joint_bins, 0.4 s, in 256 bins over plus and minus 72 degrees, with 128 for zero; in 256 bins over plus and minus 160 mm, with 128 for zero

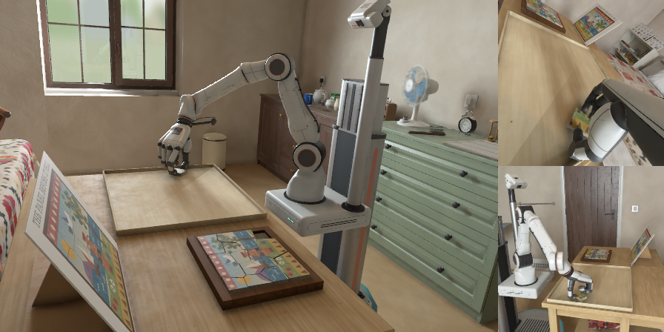R joints 43 18 104 22 77 -133, 519 -239 15, 2 2 -100, 70 72 3, 29, tips 23 31 155, 23 101 157, 9 62 106, -14 57 94, -30 56 84. Torso joints 324. Base. Camera 939 1238 529, -43 -86 -30, -90 43 7

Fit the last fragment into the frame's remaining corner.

128 128 128 128 128 128 39 128 132 128 129 124 127 128 128 128 128 128 128 128 128 128 128 128 128 128
